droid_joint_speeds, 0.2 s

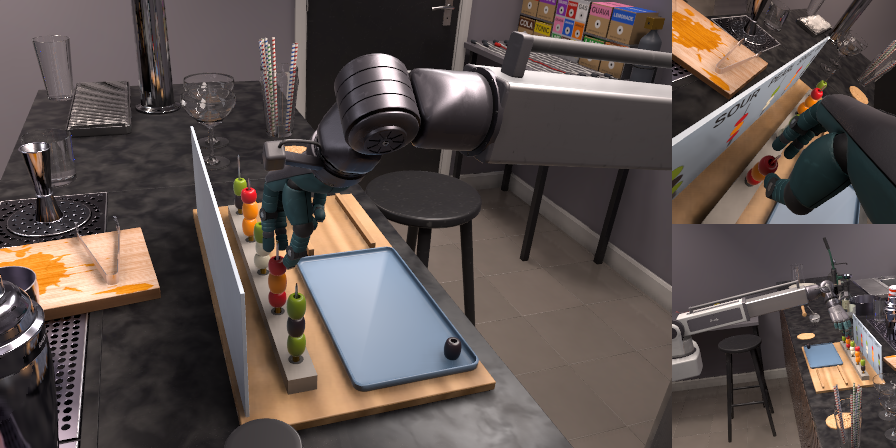R joints 15 97 268 -35 -84 83, 798 -309 117, 14 -1 -99, -10 -99 0, 26, tips 15 27 121, 24 68 123, 6 68 122, -8 31 78, -18 32 70. Torso joints 699. Base. Camera 1088 220 471, -50 -73 -47, -84 55 4

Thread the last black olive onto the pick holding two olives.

[-0.01, 0.09, -0.127, 0.03, 0.01, -0.15, 0.72, -0.002, -0.012, 0.002, 0.000, 0.000, 0.000, 0.000, 0.000, 0.000, -0.002, 0.003, 0.006, 0.000, 0.000, 0.000, 0.000, 0.000, 0.000, 0.00]
